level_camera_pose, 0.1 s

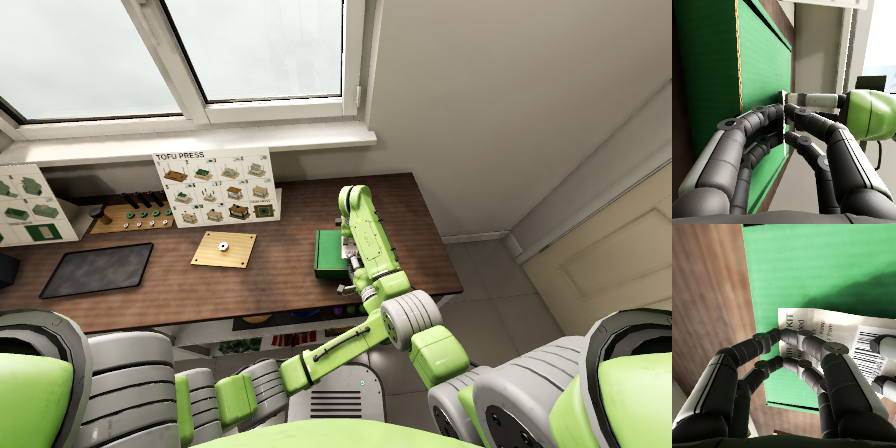R 51 709 458, -1 98 19, -1 19 -98, 0, tips 18 -9 146, 18 3 144, -18 5 144, -18 -8 145. L 61 689 366, -24 33 91, 1 -94 34, 0, tips 19 5 146, 18 -7 146, -18 -5 146, -18 7 146. Base. Head 0 54. Camera 801, 0 81 59, 100 0 0
R513677365499598519499519402000t500500500i500500500m500500500r500500500 L515672341476533591501406534000t500500500i500500500m500500500r500500500 B500500500 E500500

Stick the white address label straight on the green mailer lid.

R513680364500598518499518402000t500503499i500502501m500500501r500503499 L515672342476533591501406534000t500495497i500506498m500512495r500491496
